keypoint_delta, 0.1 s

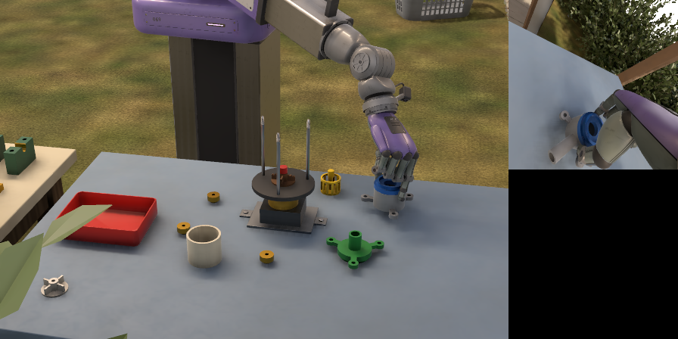R 241 704 1247, -19 98 -10, 49 0 -87, 28, tips 15 13 122, 16 80 123, 7 32 70, -8 29 64, -17 31 56. Base. Camera 1561, -1 47 88, 100 2 0

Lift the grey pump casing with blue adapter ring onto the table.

R499509500508500487494500513t501521496i502477498m500500500r500500499l501500501 B500500500
